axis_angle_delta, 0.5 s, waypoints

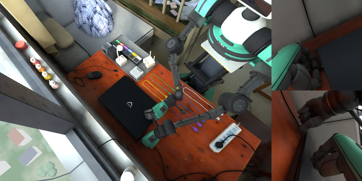R 666 78 39, 59 -35 -73, 79 42 44, 0, tips 12 43 122, 20 51 126, 3 51 125, -13 51 122, -28 53 109. L 753 161 -1, 6 -26 -96, -97 -23 0, 0, tips 16 -38 105, 19 -55 107, 7 -45 63, -11 -43 56, -22 -42 51. Base. Camera 816 217 878, -19 -36 -91, -85 53 -3

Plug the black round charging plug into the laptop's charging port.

right position: 0.1 0.0 -1.4; rotation: -0.10 0.98 0.14 1.4; thumb: 0.1 0.0 -0.1; index: 0.1 -0.3 -0.1; middle: 0.0 -0.2 -0.1; ring: 0.0 0.0 0.0; little: 0.0 0.1 0.0
left position: 0.4 -1.4 -0.1; rotation: -0.60 0.19 -0.78 0.3; gripper: 0.0; thumb: 0.5 -2.6 -1.9; index: 0.7 2.6 -2.5; middle: 0.0 0.0 0.0; ring: 0.0 0.0 0.0; little: 0.0 0.0 0.0
base: 0.0 0.0 0.0
